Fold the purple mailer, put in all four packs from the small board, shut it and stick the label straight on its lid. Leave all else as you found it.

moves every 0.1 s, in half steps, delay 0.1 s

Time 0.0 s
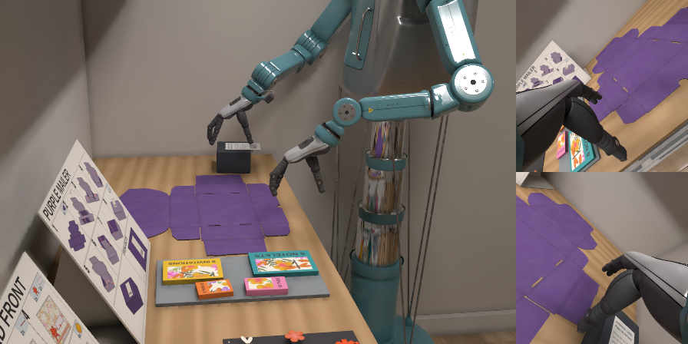C519 R482621687500600500401500490096t515488623i521606624m504606625e545558750 L526624591500600500599500510096t515512623i521394624m504394625e621559585

hold
B498503500
B494512501
B489524503
B484534505
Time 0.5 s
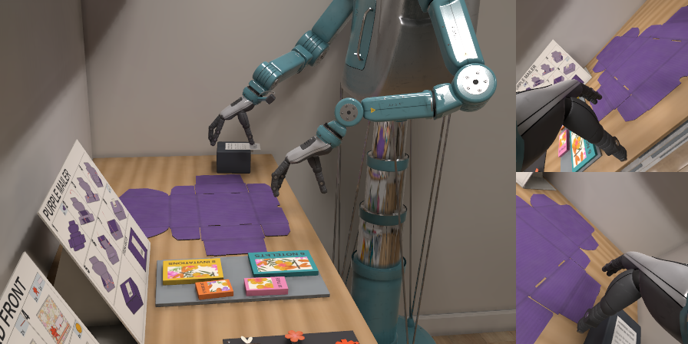C519 R483621684500600500401500489096t515488623i521606624m504606625e546558748 L528624588500600500599500511096t515512623i521394624m504394625e622559583

B479543505
B475550506
B473554506
B473555506
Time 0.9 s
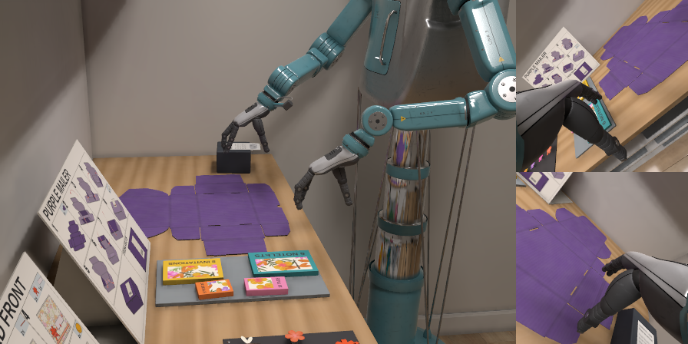C519 R496621662500600500401500488096t515488623i521606624m504606625e556558730 L542624567500600500599500512096t515512623i521394624m504394625e635559566

B474553506
B476550506
B479544506
B482535505
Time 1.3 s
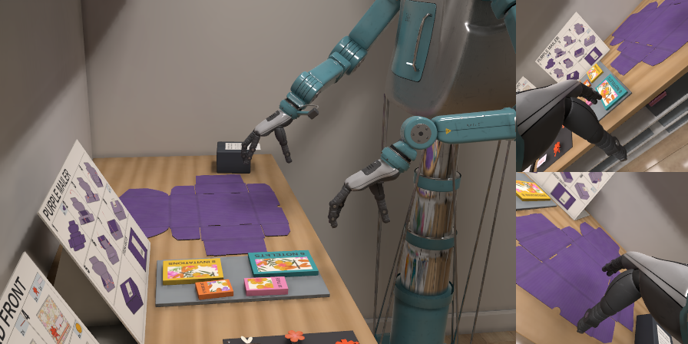C519 R510621638500600500401500486096t515488623i521606624m504606625e569558706 L559624543500600500599500514096t515512623i521394624m504394625e651559543

B487525503
B493515501
hold
hold
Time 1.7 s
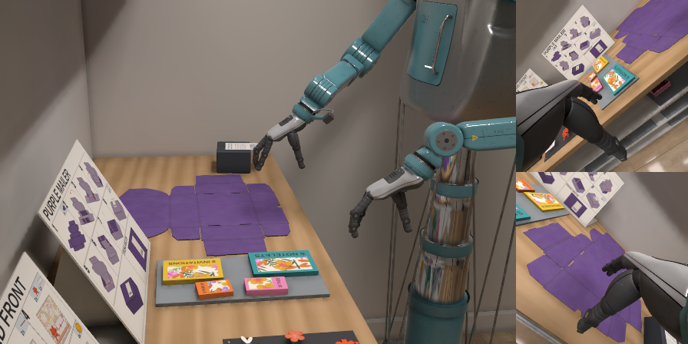C519 R517621627500600500401500485096t515488623i521606624m504606625e576558694 L566624534500600500599500515096t515512623i521394624m504394625e660559532

hold
hold
hold
hold
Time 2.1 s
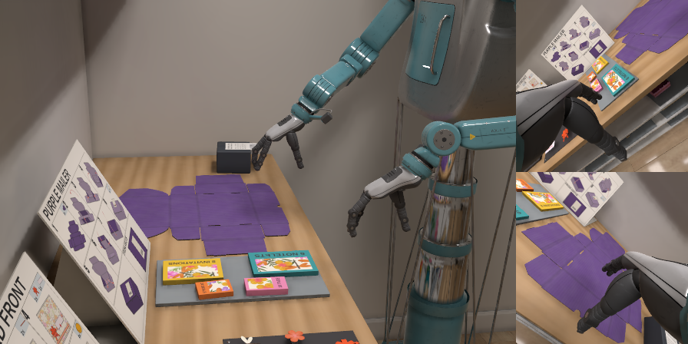C519 R516621628500600500401500485096t515488623i521606624m504606625e576558695 L565624534500600500599500515096t515512623i521394624m504394625e660559533

hold
hold
hold
E499499
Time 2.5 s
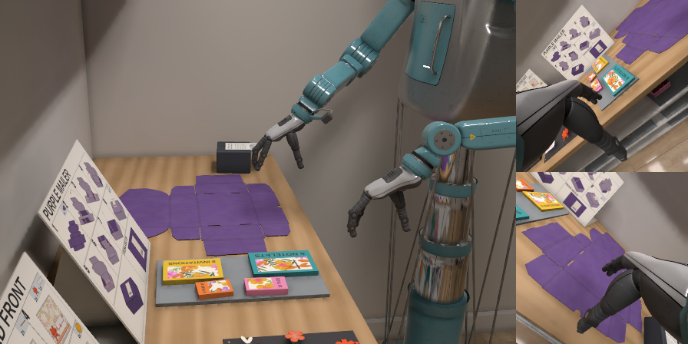C519 R516621628500600500401500485096t515488623i521606624m504606625e576558695 L565624534500600500599500515096t515512623i521394624m504394625e660559533

E488486
E465461
E443437
E434428
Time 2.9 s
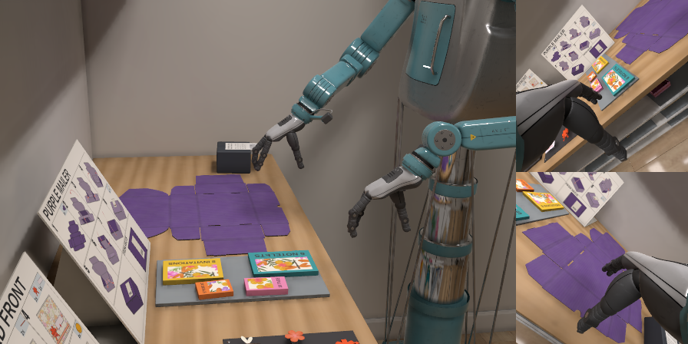C519 R516621628500600500401500485096t515488623i521606624m504606625e576558695 L565624534500600500599500515096t515512623i521394624m504394625e660559533

E447441
hold
hold
hold
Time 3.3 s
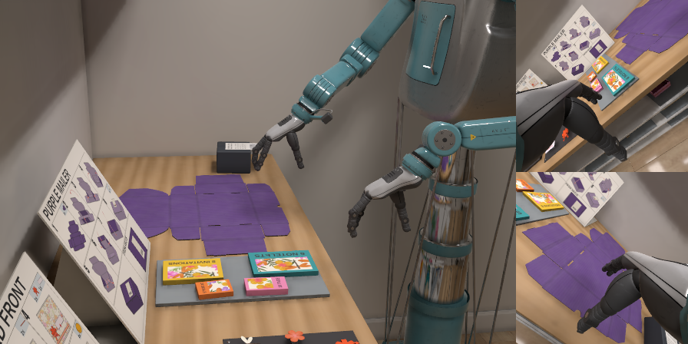C519 R516621628500600500401500485096t515488623i521606624m504606625e576558695 L565624534500600500599500515096t515512623i521394624m504394625e660559533

hold
hold
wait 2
R482480522500498500500 L468478517500502500500
R462458542502496498500 L434456533498504498500
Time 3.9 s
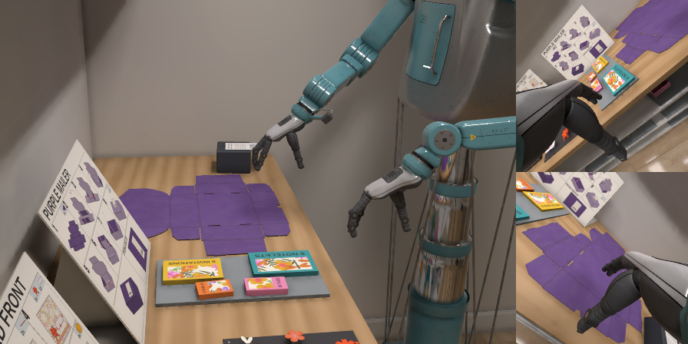C519 R516621628500600500401500485096t515488623i521606624m504606625e576558695 L565624535500600500599500515096t515512623i521394624m504394625e660559533

R450450553502494498500 L420448540498506498500
R453452551502494498500 L420448540498506498500
R455452550502494498500 L424448538498506498500
R455450550502496498500 L424448538500506498500
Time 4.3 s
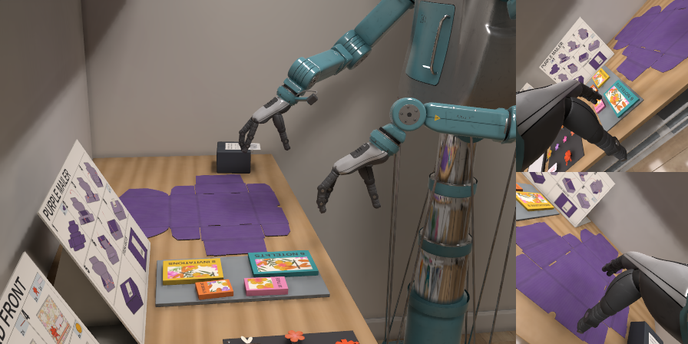C519 R506610639501600502402501481096t515488623i521606624m504606625e571553703 L548612543502600498599499511096t515512623i521394624m504394625e645563534

R453450551502496498500 L424448538500506498500
R455452552502494498500 L422448538498506498500
R455452552500494498500e477462532 L422448538498506498500
R455450552500496498500 L422448540500508500500
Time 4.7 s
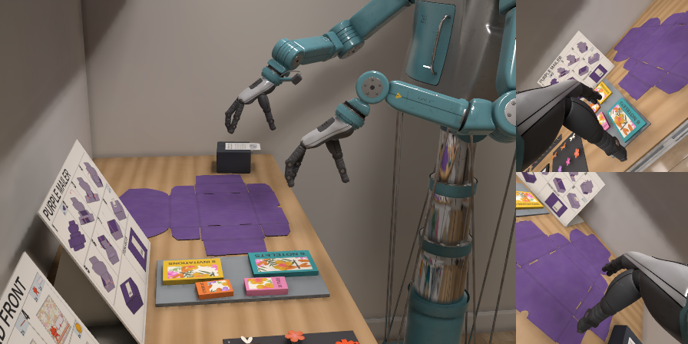C519 R496600650502600503403503477096t515488623i521606624m504606625e567547710 L531601551503600498600497507096t515512623i521394624m504394625e626564537

R453450551502496498500 L424448538500506500500
R453452551502494498500 L424448538498506498500
R455452550502494498500 L424448538498506498500
R455452550502494500500 L422448538498506500500
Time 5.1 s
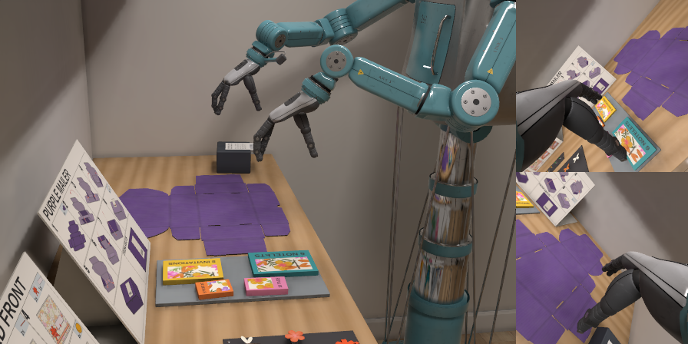C519 R486589662503600504404505473096t515488623i521606624m504606625e562539715 L515590559505600497600495502096t515512623i521394624m504394625e607561543

R455450552502496500500 L422448540498506500500
R455450552502496498500 L423448540500506500500e418440516
R455452552502494498500 L423448540500506498500e419424502
R455452550502494498500 L424448534498506498500e424422516
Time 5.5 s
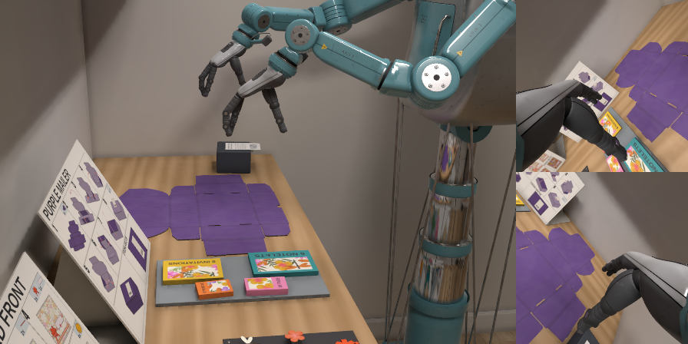C519 R476578673504600506405506470096t515488623i521606624m504606625e559531717 L498579568506600495600494497096t515512623i521394624m504394625e588550548

R455452550502496498500 L422448536498506500500
R457454548502496498500 L428452537500506500500
R475472530500496500500 L455468524
R491490509
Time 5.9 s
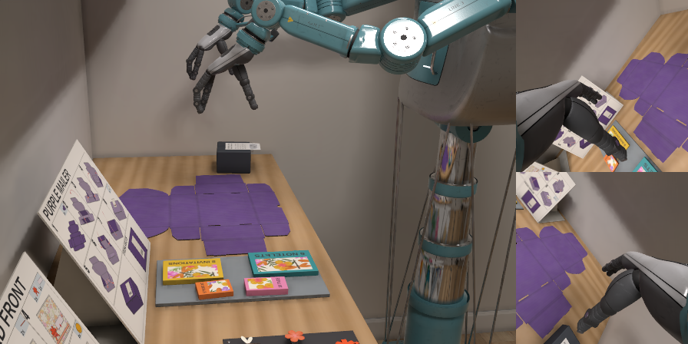C519 R467569683505600507406507466096t515488623i521606624m504606625e554523716 L483569576507600494599492493096t515512623i521394624m504394625e572533556

hold
hold
hold
R500506502 L498506502
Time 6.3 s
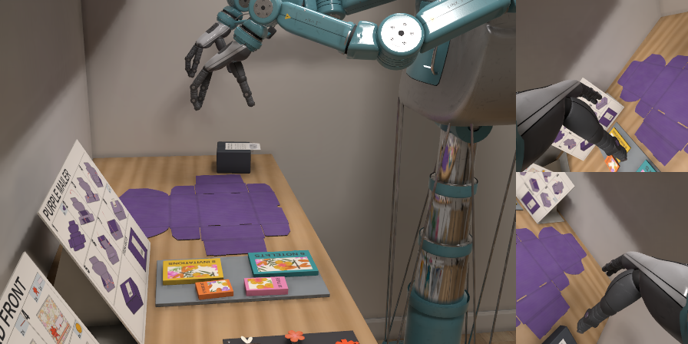C519 R467568683505600507406507466096t515488623i521606624m504606625e554522715 L482568576507600494599493493096t515512623i521394624m504394625e571531557

R500514500e500516498 L500514502e500516502
R500522500e500530496 L500522500e500528504
R500532500e500540498 L500532500e500538504
R500536500e500546498 L500538500e500542502
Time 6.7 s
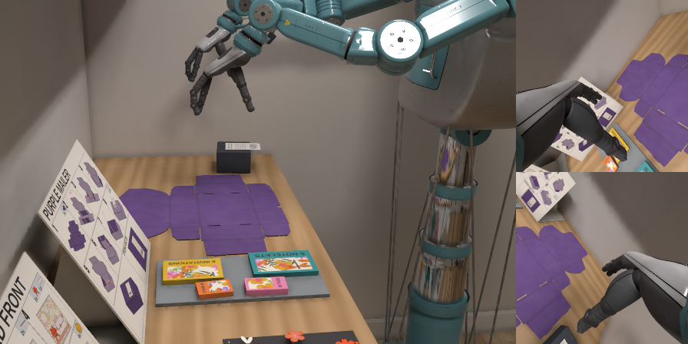C519 R467572683505600507406507466096t515488623i521606624m504606625e554526715 L482572576507600495600493493096t515512623i521394624m504394625e571534557

R500546500e500550496 L500546500e500548502
R500550500e498550496 L500550500e500548502
R500546498e498548498 L500546500e500546502
R500540498e498546498 L500540500e498544500
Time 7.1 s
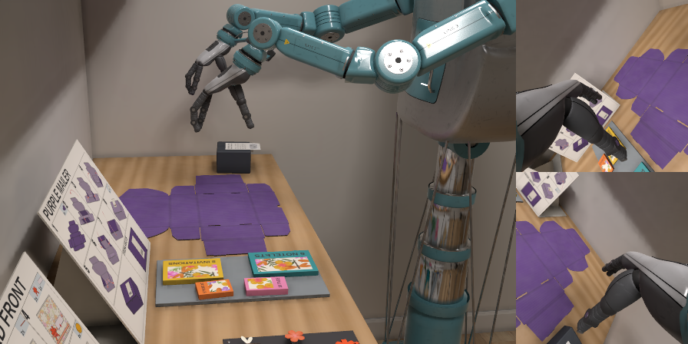C519 R467582683505600507406507466096t515488623i521606624m504606625e554536714 L482582576507600495599493493096t515512623i521394624m504394625e571544558

R500538500e498544500 L500538500e498544500
R500540500e498544500 L500540500e498544500
R500540500e498544500 L500540500e498544500
R500538500e498542500 L500538500e498542500
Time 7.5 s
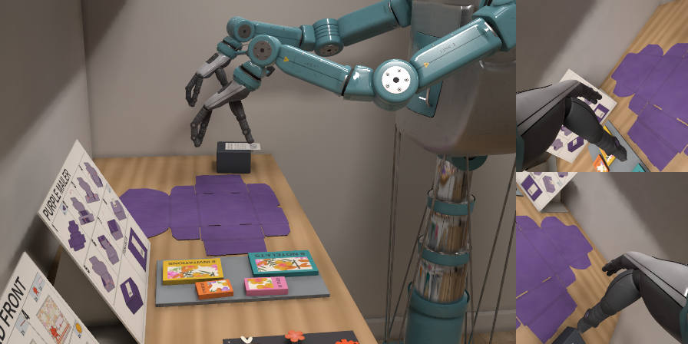C519 R467591683505600507406507466096t515488623i521606624m504606625e554546714 L482590576507600494599493493096t515512623i521394624m504394625e571554558

R500534500e496540502 L500534500e496540500
R500534500e496540502 L500534500e496542500
R500538500e496542502 L500536500e496544500
R500538500e496544502 L500540500e496544500
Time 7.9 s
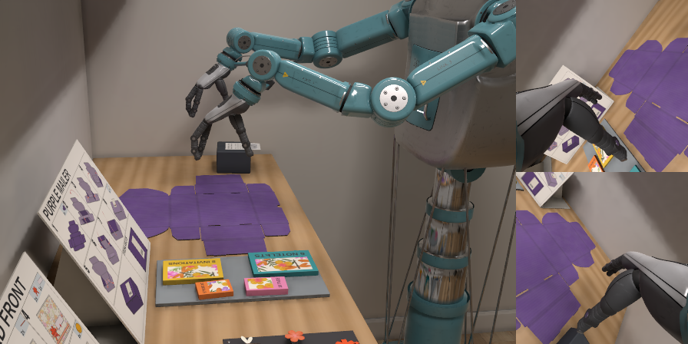C519 R467598683505600507406507466096t515488623i521606624m504606625e553555715 L482598576507600495600493493096t515512623i521394624m504394625e571563558

R500538502e496544502 L500540500e496544498
R500538502e496544502 L500538500e496544498
R500538500e496544502 L500538500e496544500
R500538500e496544502 L500538500e496544500
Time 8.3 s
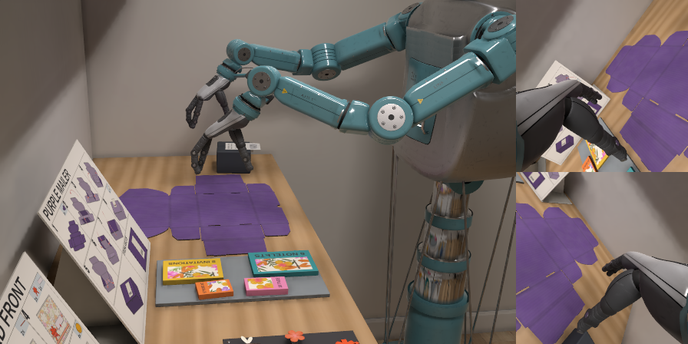C519 R467607683505600507406507466096t515488623i521606624m504606625e553565715 L482607576507600494600493493096t515512623i521394624m504394625e570572557

R500540500e496542502 L500538500e496544500
R500538500500500498500e496542502 L500538500e496544498
R500538500e496544504 L500538500e494544497
R500540500e496546504 L500540500e494546499
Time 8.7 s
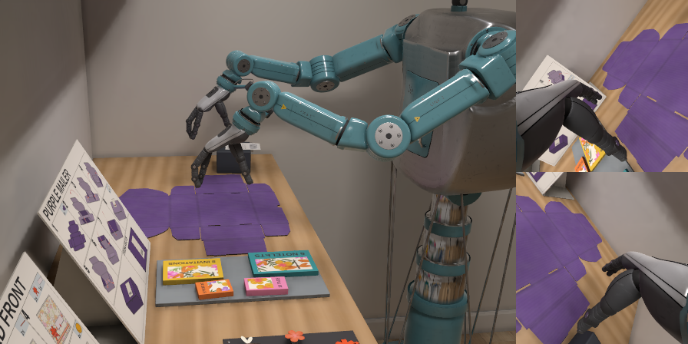C519 R467615683505600507406508466096t515488623i521606624m504606625e552574716 L482615576507600494599493493096t515512623i521394624m504394625e570582557

R500540500e498548504 L500540500e496548500
R500538500e498548504 L500540500e494548499
R500538500e495548506 L500538500e494548497
R500542500e495550506 L500540500e494550497
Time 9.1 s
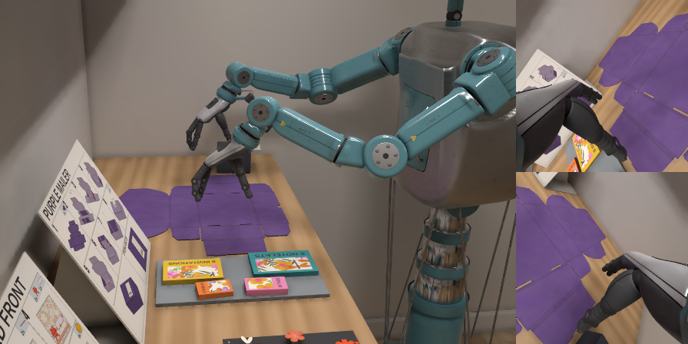C519 R467624683505600507406508466096t515488623i521606624m504606625e552584716 L482624576507600494599493493096t515512623i521394624m504394625e569593557

R500542500e498550504 L500542500e494550499
R500540500e498548504 L500540500e494548499
R500538500e496548504 L500538500e494548499
R500534500e496548504 L500534500e494548499
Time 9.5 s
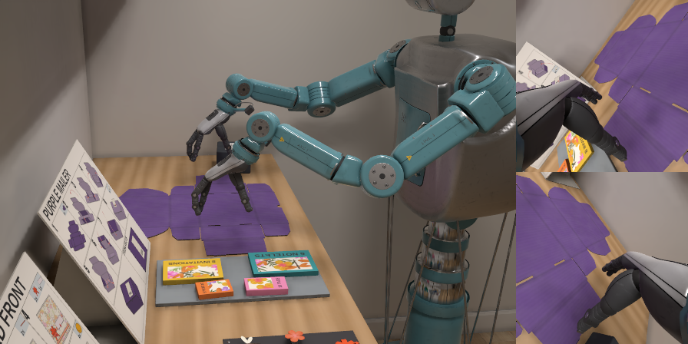C519 R467632683505600507406508466096t515488623i521606624m504606625e551595717 L482632576507600494599493493096t515512623i521394624m504394625e568603556

R500526500e493546505 L500528500e492546499
R500518500500500502500e496534504 L500516500e492534499
Re498518502 L500508500e496518500
hold
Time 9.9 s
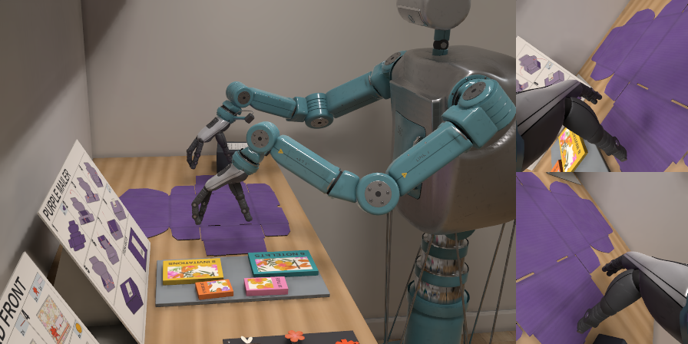C519 R467637683505600507406507466096t515488623i521606624m504606625e550604718 L482637576507600495600493493096t515512623i521394624m504394625e567613556

hold
L500502500
hold
hold
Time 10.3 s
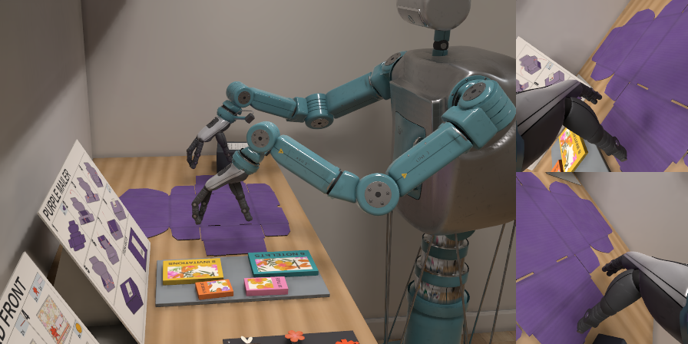C519 R467637683505600507406507466096t515488623i521606624m504606625e550605718 L482637576507600494600493493096t515512623i521394624m504394625e567613556

R500500500e501506492
Re502516480
Re503524474
Re501524472
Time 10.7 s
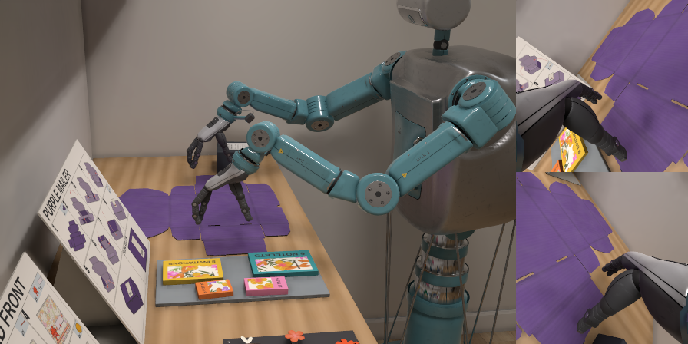C519 R467637683505600507406507466096t515488623i521606624m504606625e550606717 L482637576507600494600493493096t515512623i521394624m504394625e567613556

hold
hold
hold
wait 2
L500500500e496490478
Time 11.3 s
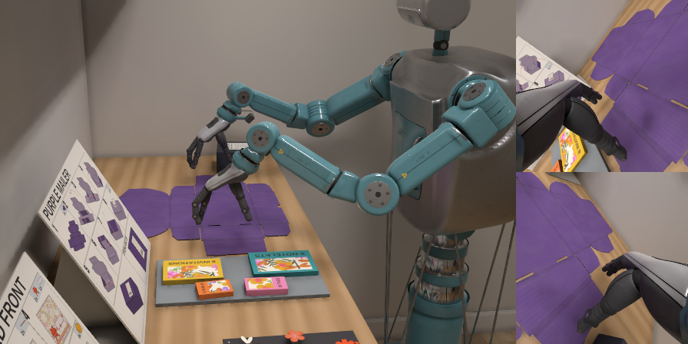C519 R467637683505600507406507466096t515488623i521606624m504606625e551609713 L482637576507600494600493493096t515512623i521394624m504394625e567613556

Le494480457
Le493474451
Le493472455
Le492468457
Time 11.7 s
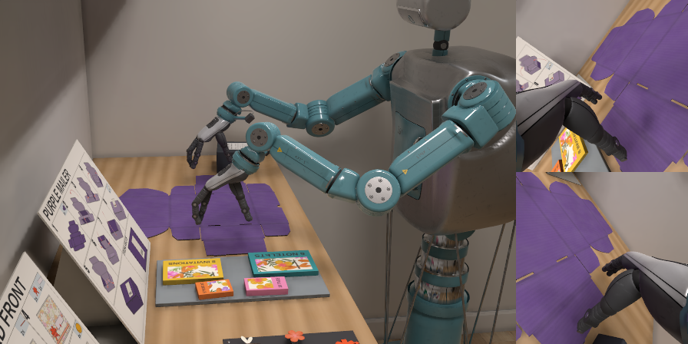C519 R467637683505600507406507466096t515488623i521606624m504606625e551609713 L482637576507600494600493493096t515512623i521394624m504394625e566610549

Le494470463
hold
hold
hold
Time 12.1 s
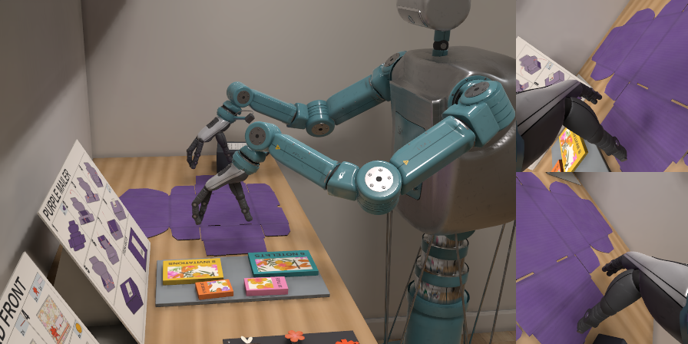C519 R467637683505600507406507466096t515488623i521606624m504606625e551609713 L482637576507600494600493493096t515512623i521394624m504394625e564605542

R494544501 L496544502
R488580501 L490580501
R492572501 L492570501
R498536500502500500500 L498534502
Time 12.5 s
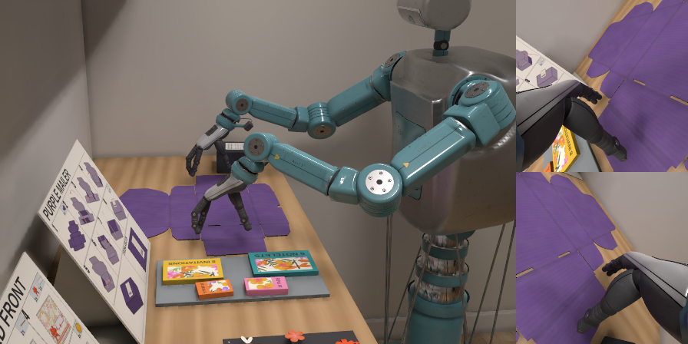C519 R466646684505600507406507466096t515488623i521606624m504606625e552611712 L481646576507600494599493493096t515512623i521394624m504394625e565607544

R502518500 L502520500
R500516500 L500516500
R500516500 L500516500
hold
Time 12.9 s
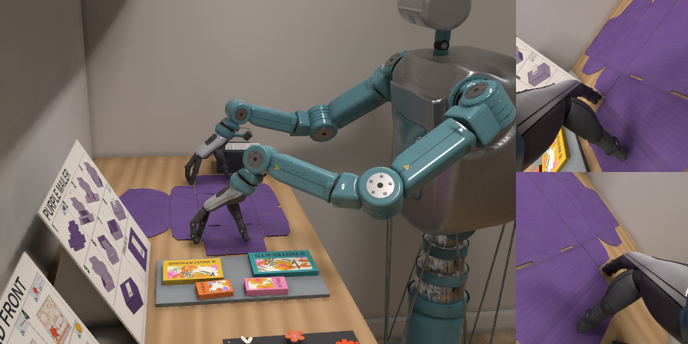C519 R465650683504600508406506466096t515488623i521606624m504606625e552613711 L480650576505600495600494493096t515512623i521394624m504394625e566609545

hold
R506508497 L506506505
R515502493 L513500509m500498501
R528500497 L527500511m501499501e509504489
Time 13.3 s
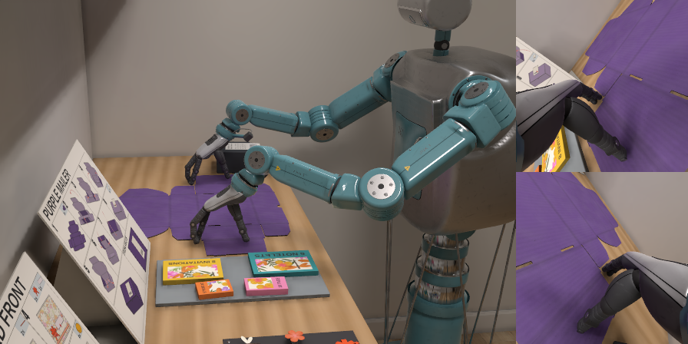C519 R465650683503600508406505466096t515488623i521606624m503607625e553613711 L481650577505600494600495493096t515512623i521394624m503394625e567609544

R542500502m502499501 L541500508e518510480
R550500505m501498501 L548502507m501502501e522516478
R550502507 L548502507m501502500
R548502507 L548502507m501503500
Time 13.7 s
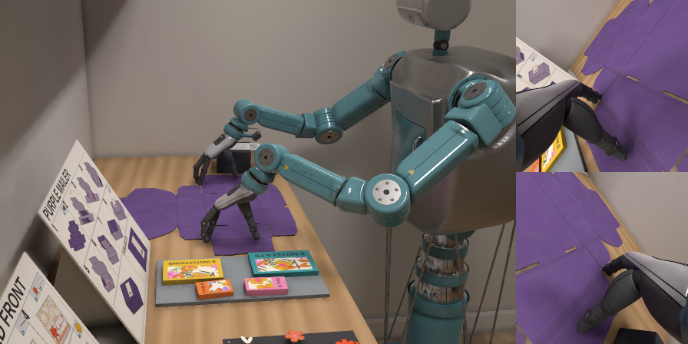C519 R473650683504600508406506466096t515488623i521606624m504608625e558616716 L488650579506600495600494493096t515512623i521393624m504392625e570612541

R548502507m500498501 L550502507
R548502507i500498501 L550502505
R548502507 L548502505i500502501
R548502507 L546504507m500502501
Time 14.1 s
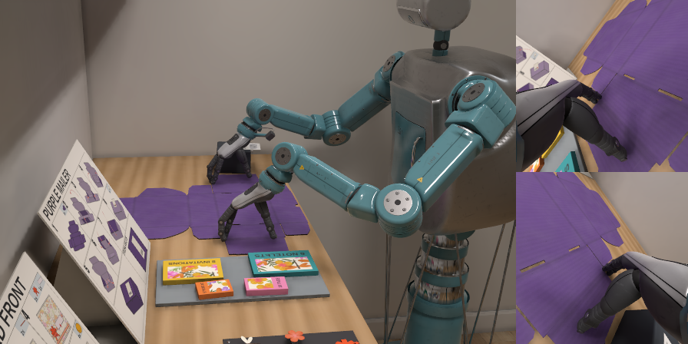C519 R483650685504600508406506466096t515488623i521607624m504607626e565619721 L498650580506600495600494493096t515512623i521393624m505393625e576616537

R548502507m500498500 L548504507i500501500
R548502507 L548504505m499503501
R548502507 L550504505i500499500
R548502507 L548504505
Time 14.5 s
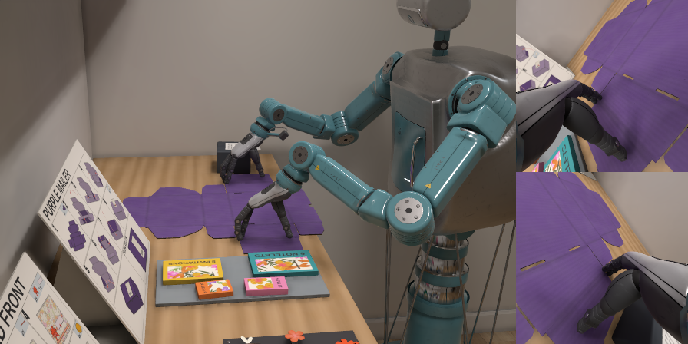C519 R493650686504600508406506466096t515488623i521606624m504607626e573621727 L508650581505600495600494493096t515512623i521395624m504393625e581619534

R548502507 L548504507
R548504507m500497500 L548504507m500503500
R548504507i500501500e537504516 L548504507e519504488
R548504507 L548504505m501503500
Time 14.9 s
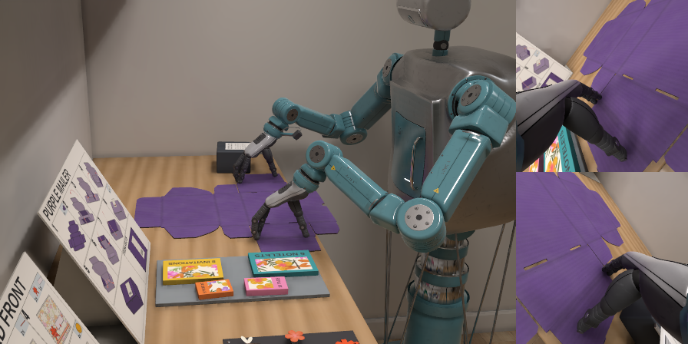C519 R503650687504600508406506466096t515488623i521605624m504607625e581621732 L518650583505600495600494493096t515512623i521394624m503393625e587621531

R544502506 L546504505
R530502505 L532504505
R516498506 L516498500
R508464521 L514464481
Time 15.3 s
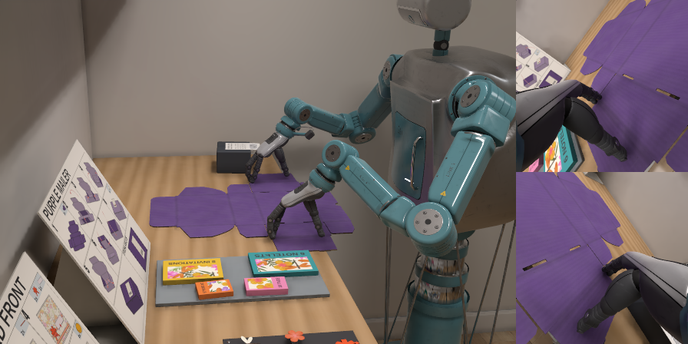C519 R512650688504600508406506466096t515488623i521605625m504606625e588621735 L527650584505600495600494493096t515512623i521394624m504394625e591622529

R508432537 L517432468m500502501
R505444527m500501500 L513446475m500499500
Rm500502500 L505480490m500498500
hold
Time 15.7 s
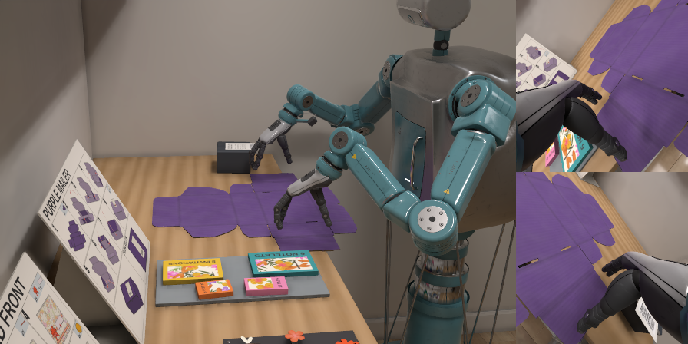C519 R514640694505600508406507466096t515488623i521605625m504604625e588616740 L530640579506600495600494493096t515512623i521394624m504396626e591619525

R500500500
hold
hold
Lm500501500
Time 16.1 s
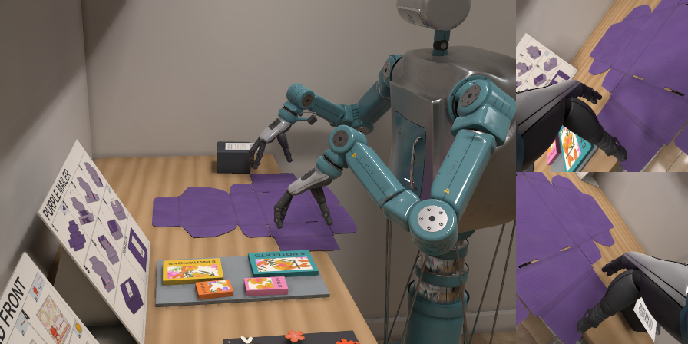C519 R514640694505600508406507466096t515488623i521605625m504606625e587616740 L530640579507600494600493493096t515512623i521394624m504394625e590619525

Li498500500m500515500
Li496500500m500541488
Li495500500m501555465
Lm502545452
Lm502523461
